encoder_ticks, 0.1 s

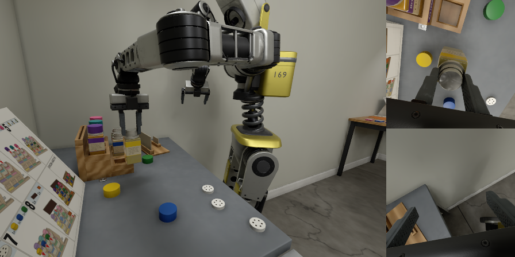R joints 142 -7 -132 135 -60 67 0, 255 -164 253, 12 -64 -76, -98 -19 0, 110. L joints 82 50 -88 102 84 -87 -5, 443 222 184, -1 1 -100, -85 -53 1, 37. Torso joints 488. Base. Camera 219 773 344, 3 -97 -25, -100 -5 4
3667,1963,547,3580,1366,2809,2051,110,2977,2616,1044,3214,3003,1055,1989,37,488,0,0,2048

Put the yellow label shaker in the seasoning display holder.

3666,1963,547,3580,1365,2808,2051,110,2974,2501,1048,3089,2994,1057,1968,0,488,0,0,2048
